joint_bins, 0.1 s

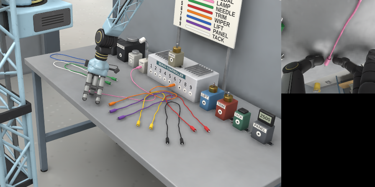R joints 15 84 32 108 -78 28 -155, 481 171 5, -25 11 -96, -65 -75 8, 22, tips 0 -23 156, 30 123 159, 0 22 160, -30 125 156. Torso joints 806. Camera -596 -1159 866, 65 61 -45, 70 -72 4

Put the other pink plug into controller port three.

128 128 128 128 129 129 127 29 128 130 128 128 128 128 128 126 128 128 128 128 128
